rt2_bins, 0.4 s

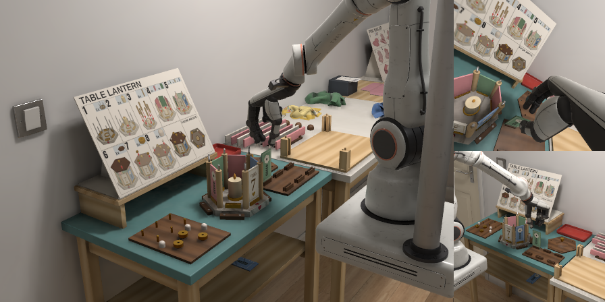R 535 -140 167, -1 0 -100, 98 -18 -1, 28, tips 21 42 177, 34 91 178, 9 91 178, -14 57 94, -31 55 85. Base. Camera -338 1160 720, 58 -73 -35, -79 -61 -3

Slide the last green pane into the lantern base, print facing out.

0 130 121 117 128 128 166 203 128 128 128 128 128 128 128 128 128 128 128 128 128 128 128 128 128 128
